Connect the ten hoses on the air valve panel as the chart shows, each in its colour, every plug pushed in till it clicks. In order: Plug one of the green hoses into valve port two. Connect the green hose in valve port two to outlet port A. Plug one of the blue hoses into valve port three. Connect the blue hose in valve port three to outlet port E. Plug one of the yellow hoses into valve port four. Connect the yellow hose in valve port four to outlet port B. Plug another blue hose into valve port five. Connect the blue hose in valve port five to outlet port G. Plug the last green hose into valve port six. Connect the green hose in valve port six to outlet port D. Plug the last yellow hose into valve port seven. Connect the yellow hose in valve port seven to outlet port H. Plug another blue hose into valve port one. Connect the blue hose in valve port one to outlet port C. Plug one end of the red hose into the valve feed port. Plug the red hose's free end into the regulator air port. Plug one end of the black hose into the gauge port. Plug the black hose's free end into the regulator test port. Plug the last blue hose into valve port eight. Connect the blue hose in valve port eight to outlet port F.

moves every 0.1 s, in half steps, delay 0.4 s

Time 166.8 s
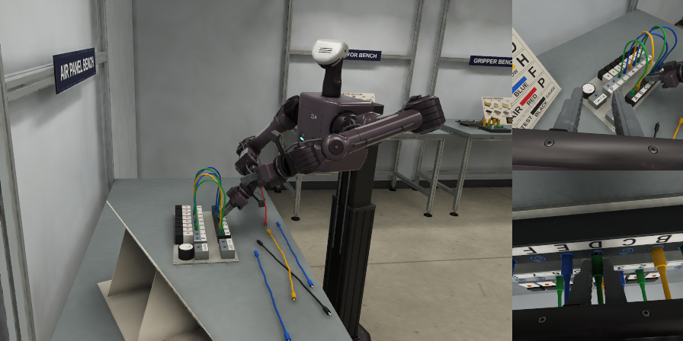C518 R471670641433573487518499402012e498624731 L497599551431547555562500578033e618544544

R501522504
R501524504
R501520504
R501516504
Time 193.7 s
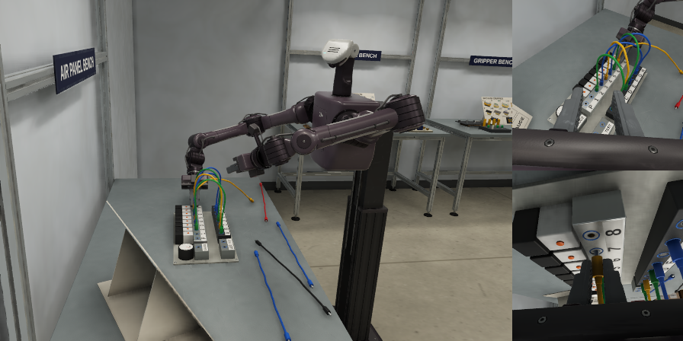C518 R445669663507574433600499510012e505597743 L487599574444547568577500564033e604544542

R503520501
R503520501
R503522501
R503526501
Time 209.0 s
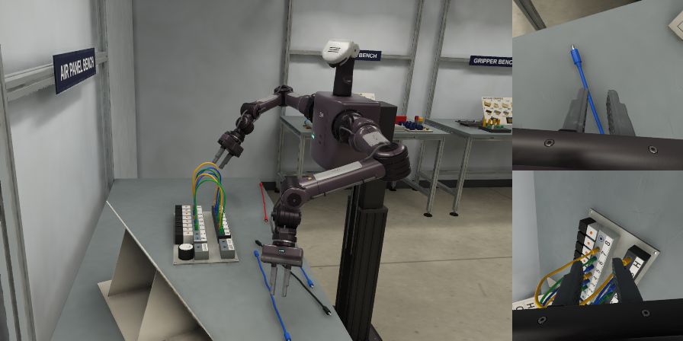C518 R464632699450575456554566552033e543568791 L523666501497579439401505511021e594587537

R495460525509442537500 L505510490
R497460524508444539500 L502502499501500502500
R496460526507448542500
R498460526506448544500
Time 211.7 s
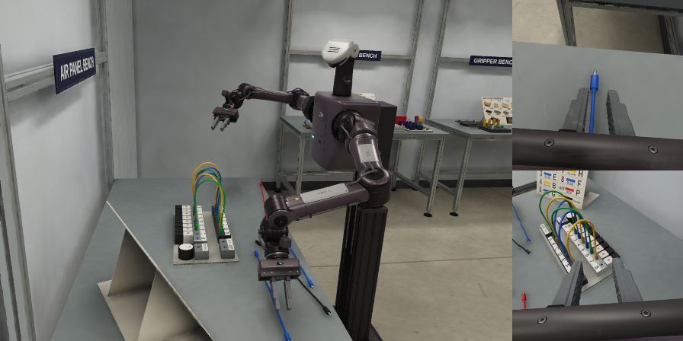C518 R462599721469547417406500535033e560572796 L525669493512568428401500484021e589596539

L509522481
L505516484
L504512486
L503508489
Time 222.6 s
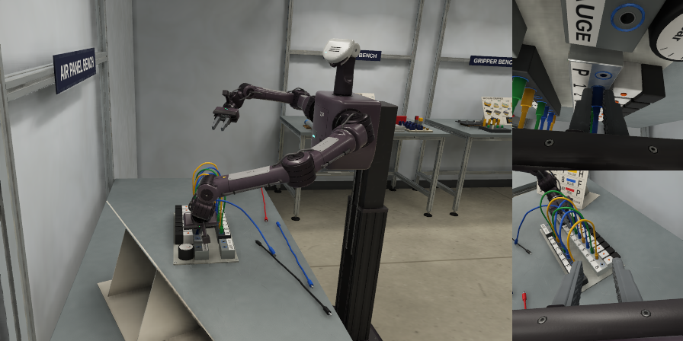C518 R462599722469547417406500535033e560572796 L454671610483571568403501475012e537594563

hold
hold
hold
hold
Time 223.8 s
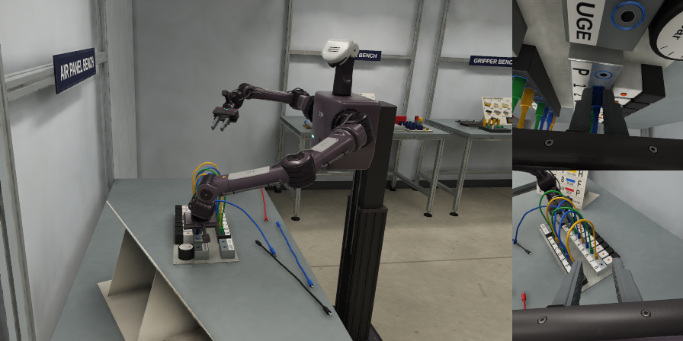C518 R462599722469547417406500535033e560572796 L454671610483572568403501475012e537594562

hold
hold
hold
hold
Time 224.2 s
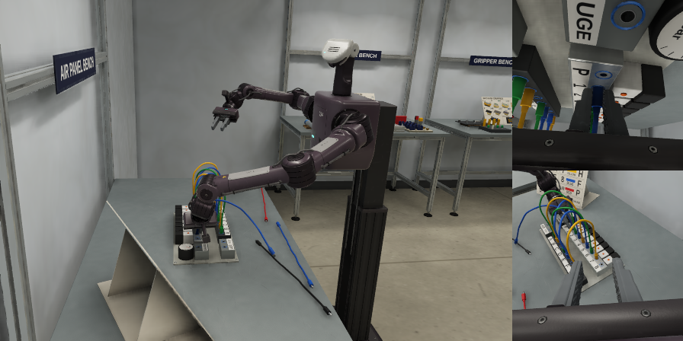C518 R462599722469547417406500535033e560572796 L454671610483572568403501475012e537594562

hold
hold
hold
hold
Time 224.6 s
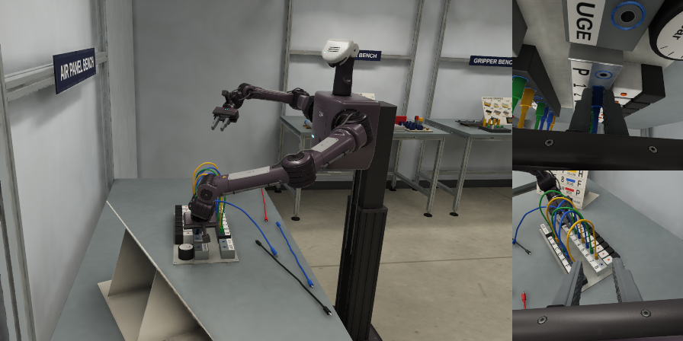C518 R462599722469547417406500535033e560572796 L454671610483572568403501475012e537594562

hold
hold
hold
hold
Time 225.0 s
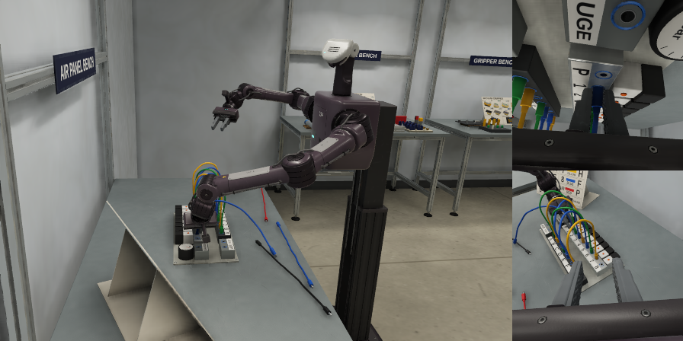C518 R462599722469547417406500535033e560572796 L454671610483572568403501475012e537594562

hold
hold
hold
hold
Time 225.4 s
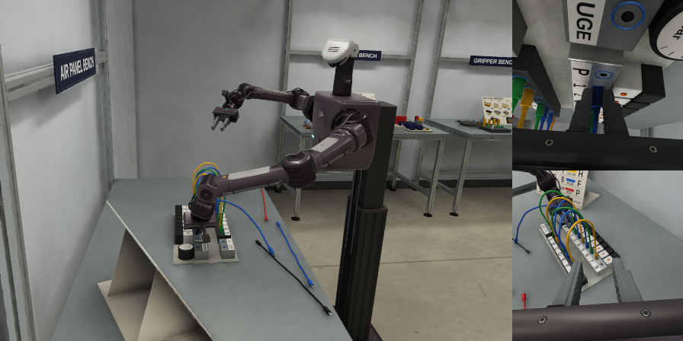C518 R462599722469547417406500535033e560572796 L454671610483572568403501475012e537594562

hold
hold
hold
hold
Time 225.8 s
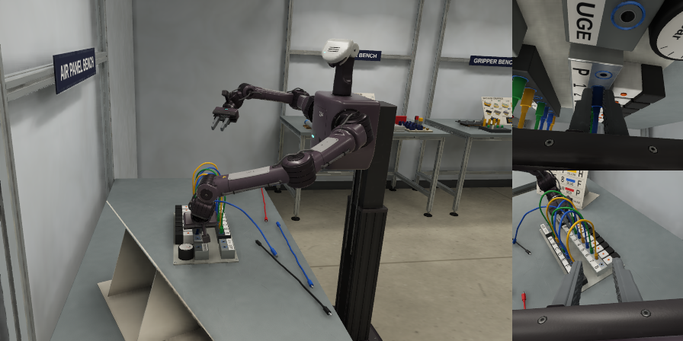C518 R462599722469547417406500535033e560572796 L454671610483572568403501475012e537594562

hold
hold
hold
hold
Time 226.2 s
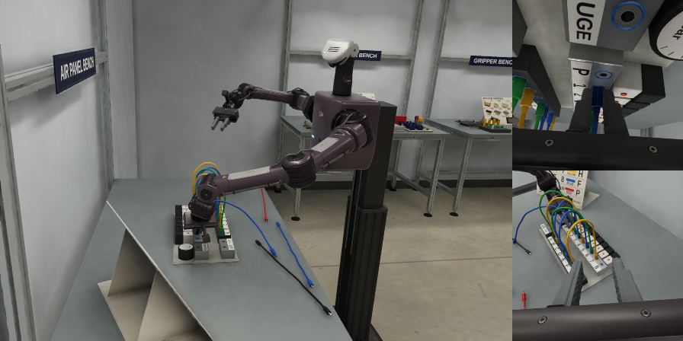C518 R462599722469547417406500535033e560572796 L454671610483572568403501475012e537594562

hold
hold
hold
hold
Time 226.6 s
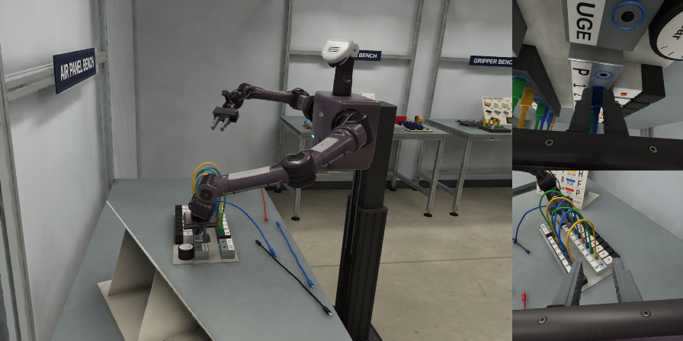C518 R462599722469547417406500535033e560572796 L454671610483572568403501475012e537594562

hold
hold
hold
hold
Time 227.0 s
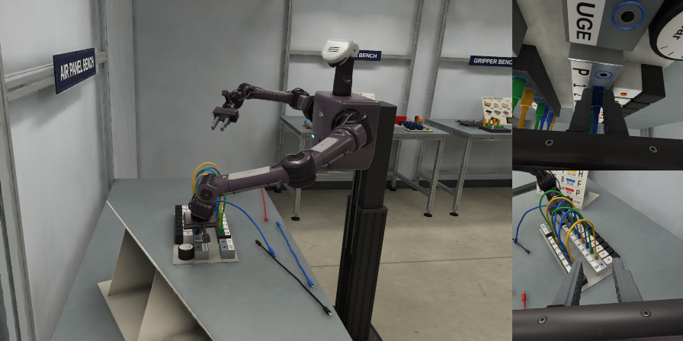C518 R462599722469547417406500535033e560572796 L454671610483572568403501475012e537594562

hold
hold
hold
hold
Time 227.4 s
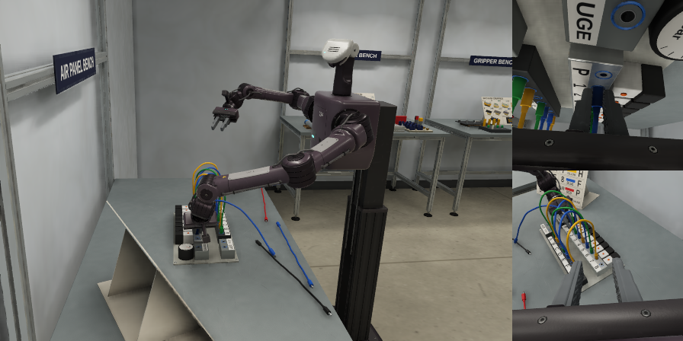C518 R462599722469547417406500535033e560572796 L454671610483572568403501475012e537594562

hold
hold
hold
hold
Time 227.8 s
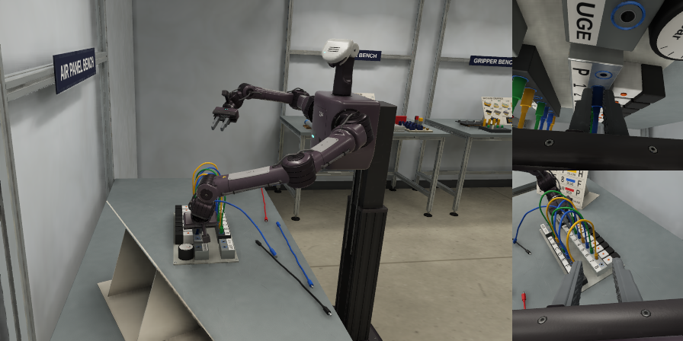C518 R462599722469547417406500535033e560572796 L454671610483572568403501475012e537594562

hold
hold
hold
hold
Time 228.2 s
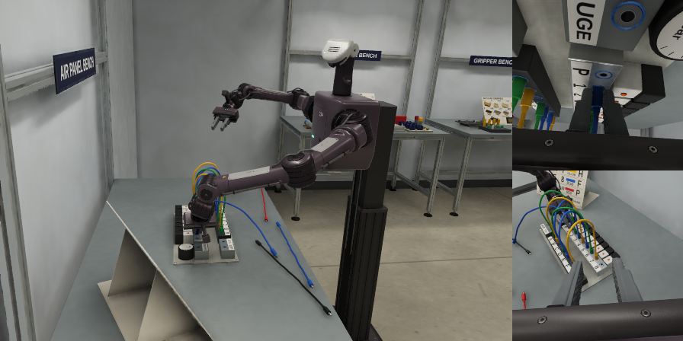C518 R462599722469547417406500535033e560572796 L454671610483572568403501475012e537594562

hold
hold
hold
hold
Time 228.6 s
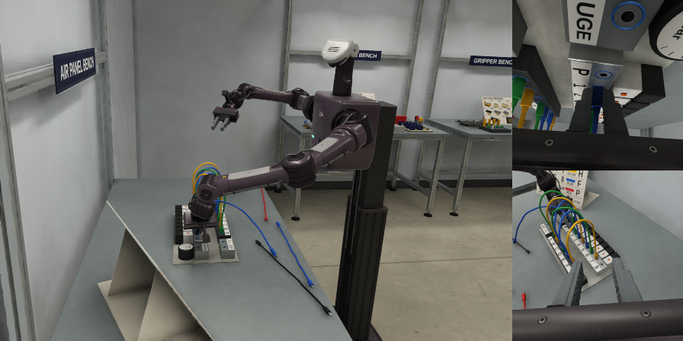C518 R462599722469547417406500535033e560572796 L454671610483572568403501475012e537594562

hold
hold
hold
hold
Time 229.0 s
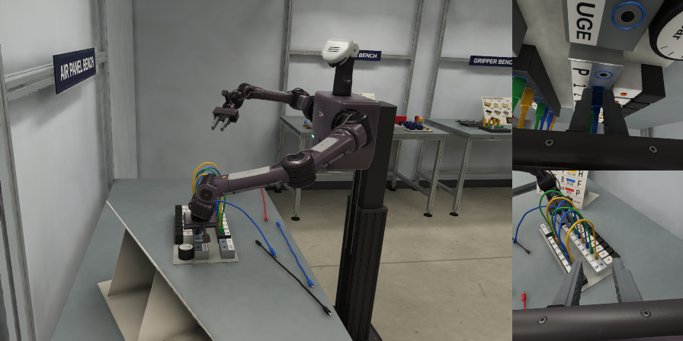C518 R462599722469547417406500535033e560572796 L454671610483572568403501475012e537594562

hold
hold
hold
hold
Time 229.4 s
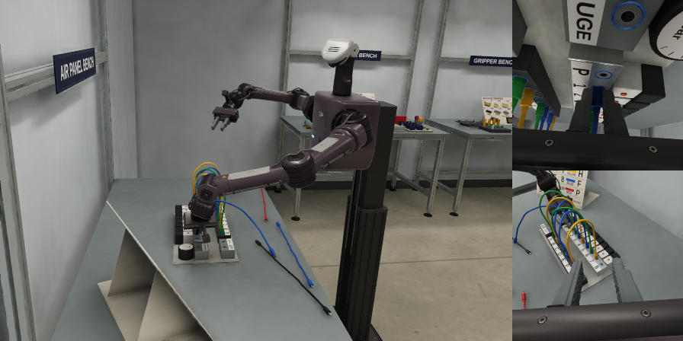C518 R462599722469547417406500535033e560572796 L454671610483572568403501475012e537594562

hold
hold
hold
hold
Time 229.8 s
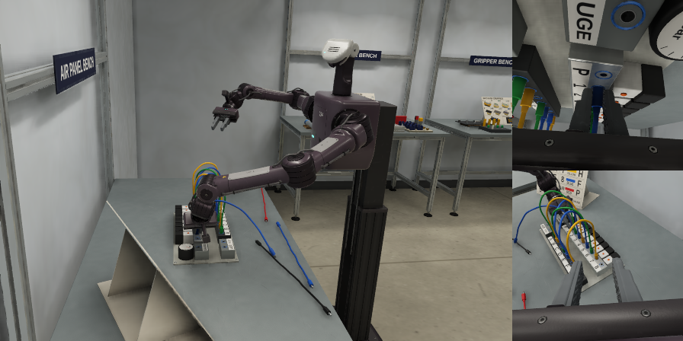C518 R462599722469547417406500535033e560572796 L454671610483572568403501475012e537594562

hold
hold
hold
hold
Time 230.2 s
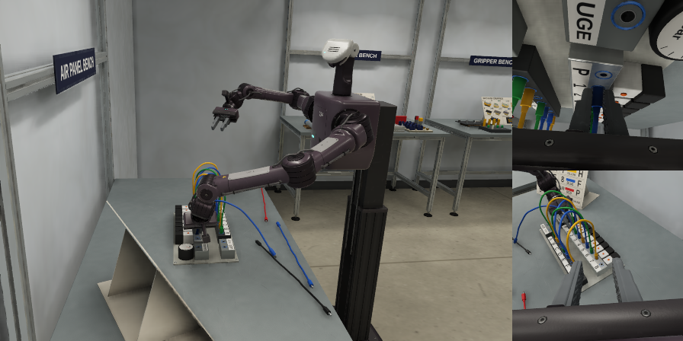C518 R462599722469547417406500535033e560572796 L454671610483572568403501475012e537594562

hold
hold
hold
hold
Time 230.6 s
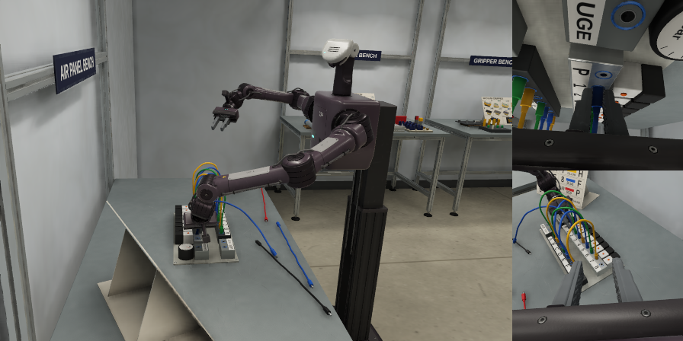C518 R462599722469547417406500535033e560572796 L454671610483572568403501475012e537594562

hold
hold
hold
hold
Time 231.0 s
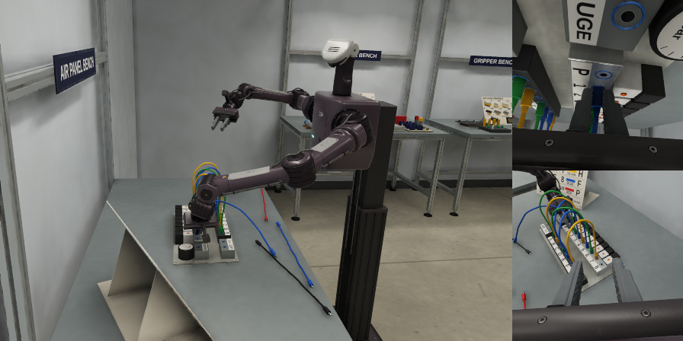C518 R462599722469547417406500535033e560572796 L454671610483572568403501475012e537594562

hold
hold
hold
hold
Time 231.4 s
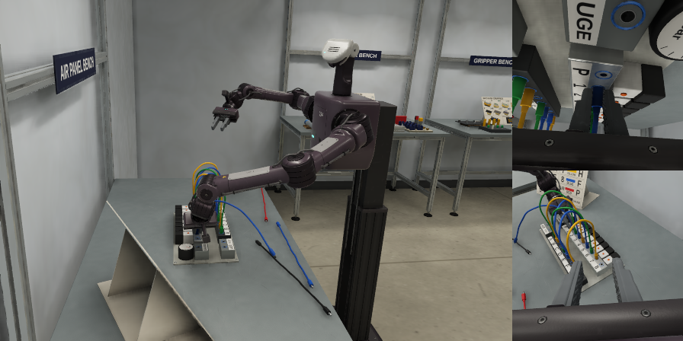C518 R462599722469547417406500535033e560572796 L454671610483572568403501475012e537594562

hold
hold
hold
hold
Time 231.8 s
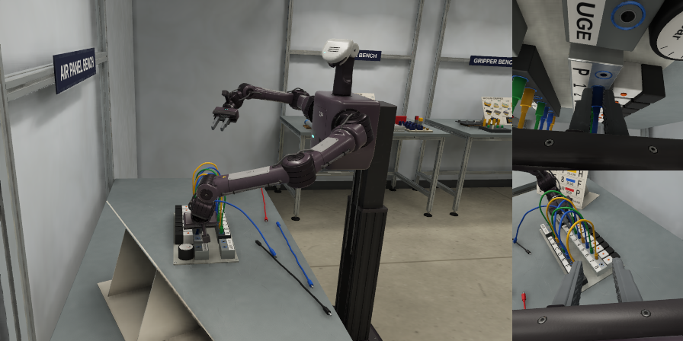C518 R462599722469547417406500535033e560572796 L454671610483572568403501475012e537594562

hold
hold
hold
hold
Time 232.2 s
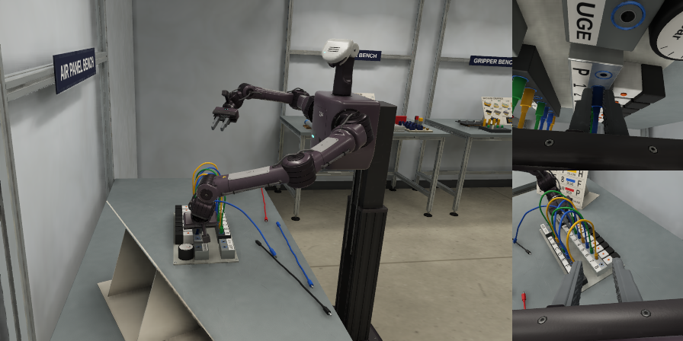C518 R462599722469547417406500535033e560572796 L454671610483572568403501475012e537594562

hold
hold
hold
hold
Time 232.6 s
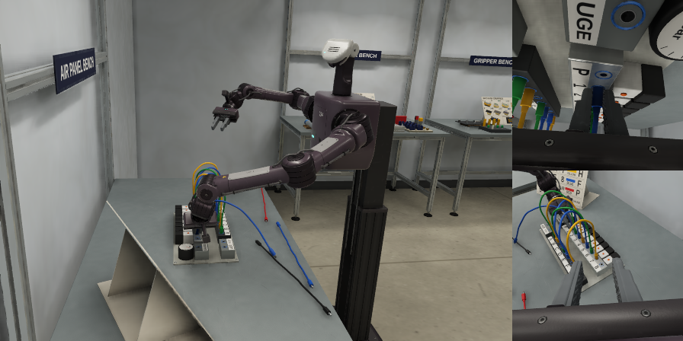C518 R462599722469547417406500535033e560572796 L454671610483572568403501475012e537594562

hold
hold
hold
hold
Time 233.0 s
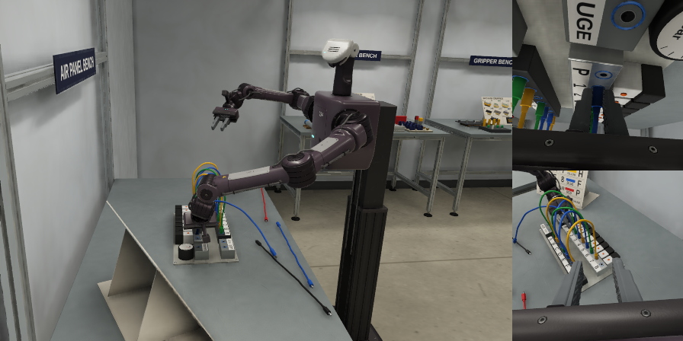C518 R462599722469547417406500535033e560572796 L454671610483572568403501475012e537594562

hold
hold
L503500501
L504496501498500501514
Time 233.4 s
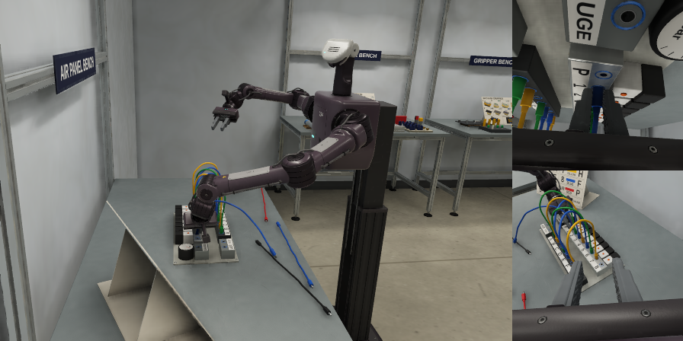C518 R462599722469547417406500535033e560572796 L454671610483572568403501475012e537594562

L504494501500500500512
hold
hold
hold
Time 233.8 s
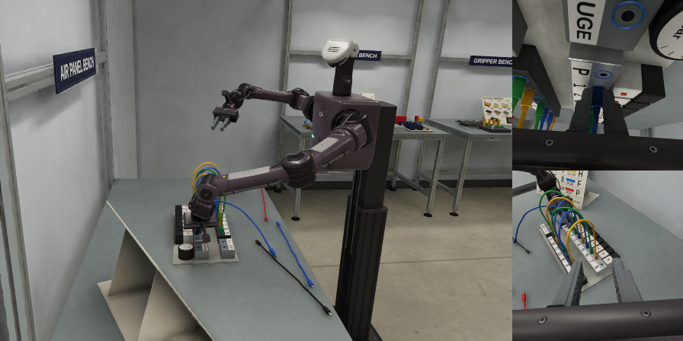C518 R462599722469547417406500535033e560572796 L454671610483572567403501475012e538593562

hold
L501498497
L503490491
L509476481
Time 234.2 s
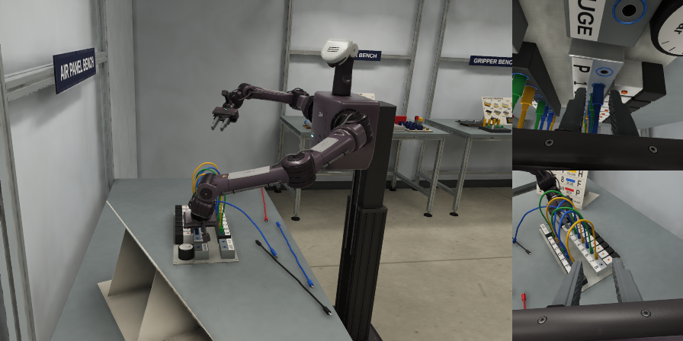C518 R462599722469547417406500535033e561572796 L454671611484572567403501475024e538593561

L513458467
L516448457
L527452452
L542462453499498498500
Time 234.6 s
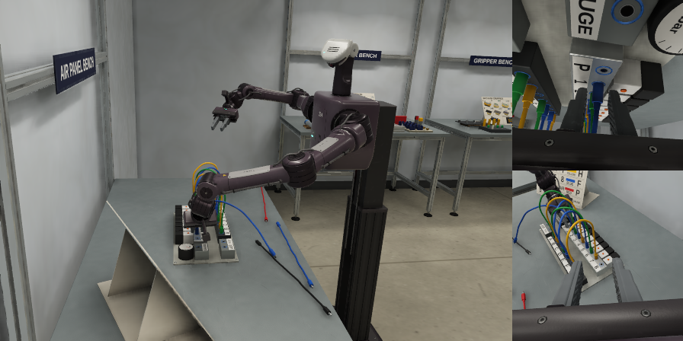C518 R462599722469547417406500535033e561572796 L455668608484572567403501475024e539592560

L564476449490488488500
L583490445477476480500
L594500445471468475500
L598506450469462474509
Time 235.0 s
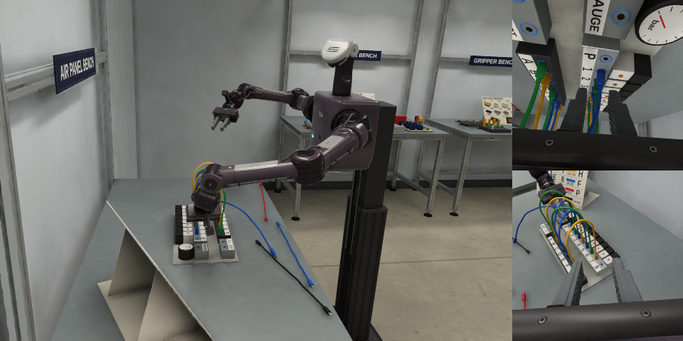C518 R462599722469547417406500535033e561572796 L460658599483573567403501474024e546587552

L598508459469458474500e562476470
L600508464471454475500
L603506474476450476500
L605504486480448477500
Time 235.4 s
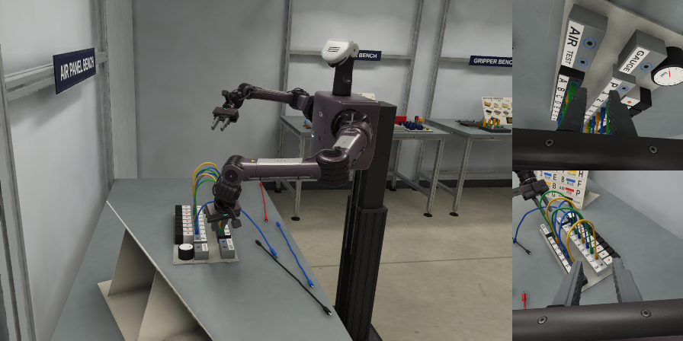C518 R462599722469547417406500535033e561572796 L480658587484587546413510451024e563584541

L605500501486450477500
L601498514492452480500
L590502526499460484500
L573506532505470488500
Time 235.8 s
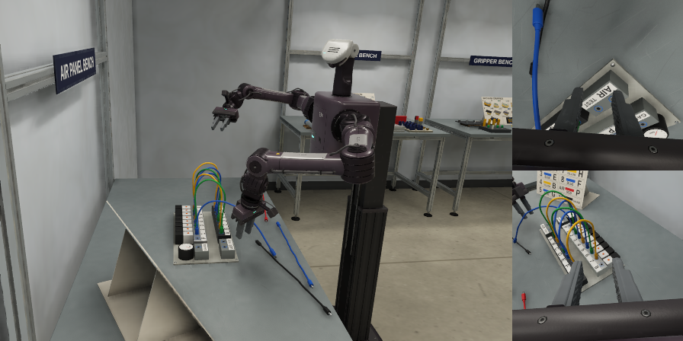C518 R462599722469547417406500535033e560572796 L502659581488597523440511421033e578579537

L548514525504484492500
L524520516
L511516509502500499500
hold
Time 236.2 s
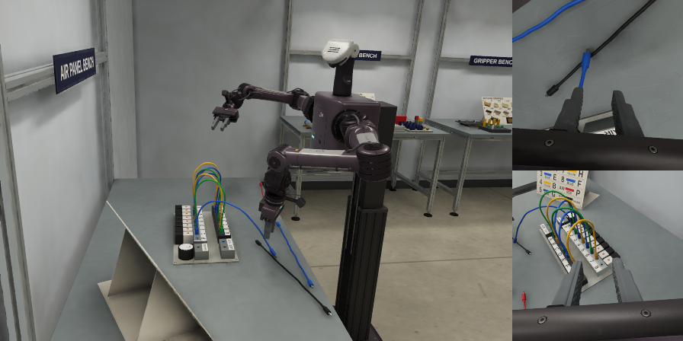C518 R462599722469547417406500535033e560572796 L522660586494598518469515406033e587577535

hold
hold
hold
hold
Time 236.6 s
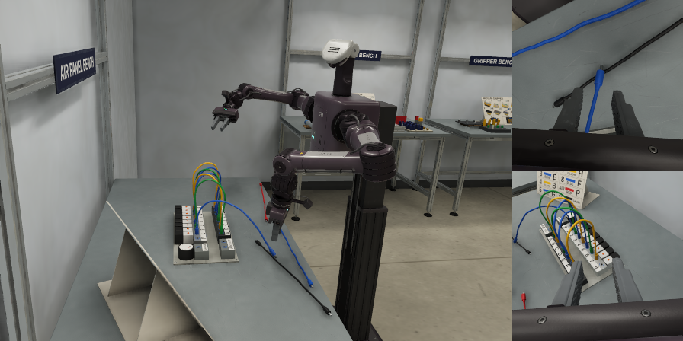C518 R462599722469547417406500535033e560572796 L525663588494598518471516406033e588577535

L501500497
hold
hold
hold
